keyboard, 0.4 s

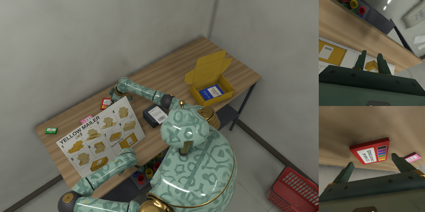R -311 1221 942, -58 82 2, -4 -1 -100, 110. L -186 1180 470, -27 95 18, -53 1 -85, 32. Base. Camera 2057, 1 80 60, 100 -1 0

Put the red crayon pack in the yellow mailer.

R> a2 f19
